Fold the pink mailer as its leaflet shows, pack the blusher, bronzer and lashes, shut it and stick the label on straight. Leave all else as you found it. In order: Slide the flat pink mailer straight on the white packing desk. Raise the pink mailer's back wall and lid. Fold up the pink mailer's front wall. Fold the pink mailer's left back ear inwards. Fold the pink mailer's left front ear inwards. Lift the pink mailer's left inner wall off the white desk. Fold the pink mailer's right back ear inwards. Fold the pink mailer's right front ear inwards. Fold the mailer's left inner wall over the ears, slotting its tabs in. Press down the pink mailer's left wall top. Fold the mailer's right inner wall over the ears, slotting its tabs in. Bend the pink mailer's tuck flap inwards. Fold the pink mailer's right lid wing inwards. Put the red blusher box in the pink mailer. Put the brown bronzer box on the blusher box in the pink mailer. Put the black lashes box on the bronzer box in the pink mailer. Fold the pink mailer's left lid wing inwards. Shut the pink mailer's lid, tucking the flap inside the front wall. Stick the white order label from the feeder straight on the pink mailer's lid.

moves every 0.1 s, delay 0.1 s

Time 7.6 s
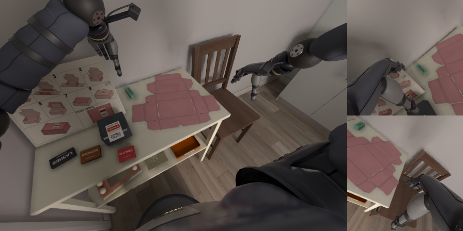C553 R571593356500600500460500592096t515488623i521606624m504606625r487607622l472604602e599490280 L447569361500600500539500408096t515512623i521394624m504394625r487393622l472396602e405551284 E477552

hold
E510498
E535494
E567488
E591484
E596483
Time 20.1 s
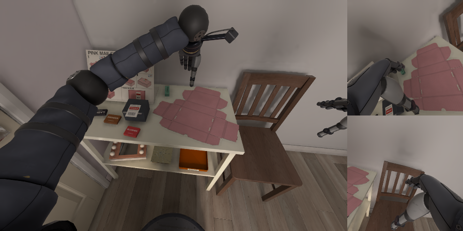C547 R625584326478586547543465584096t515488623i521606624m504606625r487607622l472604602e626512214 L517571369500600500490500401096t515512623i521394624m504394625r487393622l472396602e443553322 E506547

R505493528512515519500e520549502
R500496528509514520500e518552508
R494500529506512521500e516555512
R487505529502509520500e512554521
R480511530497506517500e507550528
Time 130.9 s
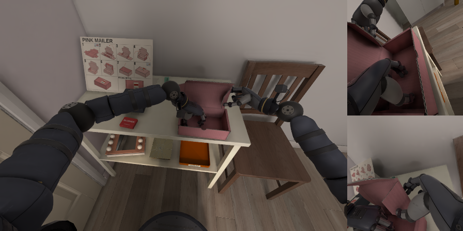C547 R556596364411542517513488598044t515515624i524574625m506574626r490540566l479539559e618600258 L522624351499600500401499483051t515485625i524419625m506420625r490459566l479461559e426576317 E506547

R495502503i500495500m500495500 Lt500501500i500502501
R495502502t500501500i500495500m500495500
R496501502i500495500m500495500 Lt500501499m500496502
R497501503i500495500m500494500 Li500503500
R497501503i500495500m500495500
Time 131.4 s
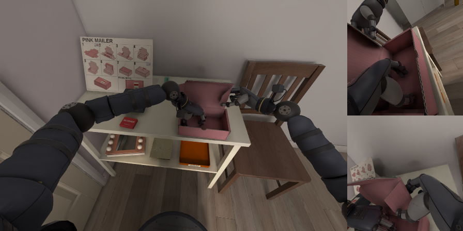C547 R554596364411542517513488598035t514515624i524565625m506565626r490540566l479539559e617600259 L522624351500600500401500483051t515486624i524419625m507421625r490459566l479461559e426576317 E506547

R497502502i500495500m500494500
R497502502t501500500i500495500m500494500
Ri500499500m500494500 Li500503501m500495503
R498501502m500494500
Rt501507500i499498500m500498499 Lt500500501
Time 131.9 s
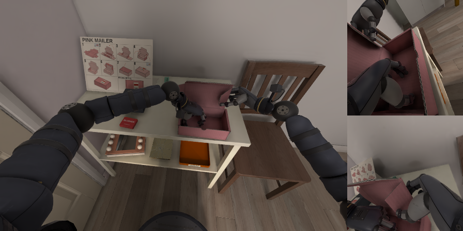C547 R553596365411542517513488598029t514514624i524559625m506556626r490540566l479539559e617600259 L522624351501600500401501483051t515487624i524420626m506421625r490459566l479461559e426577317 E506547

R498501502t502515498i499494498m500496497r500500498l500500499 Lt500499501
Rt503522496i498491497m499493495r500500497l501500497 Lm500494502
Rt502520496i498491497m499491495 Li501503500
Rt501515497i498490497m499489496r500500497l501501497
Rt500509498i499491497m500490496r500500497
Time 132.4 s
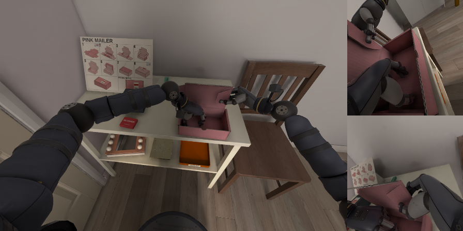C547 R552596365411542517513488598005t516532622i522552624m506551623r490540563l479539557e617600259 L523624351501600500401501483050t515486625i524420626m506421626r490459566l479461559e426576317 E506547

Rt500506499i499493498m500491497l500500498 Li500503499
Rt499504499i500495499m500494498r500500497l500500498
Rt499505499l500500498 Li500503499
Rt499508498i499494499m499492497r500501497l500501498 Li500499500m500494502
Rt499509498m499491497l500501498
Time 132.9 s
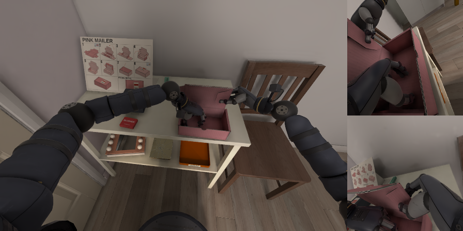C547 R552596365411542517513488598004t515530623i523549624m507548624r490540559l479540553e616600259 L522624351500600500401500483049t515485625i524423625m506420625r490459566l479461559e426576317 E506547

Rr500501498 Lt500500499i500498500
Rt500513497i499494498r500501498l500501499
Rt500515496m497491495l500501499 Li500497500
Rt500517495i498493497m497490494r500501499 Li500497501
Rr500502499 Le503511497
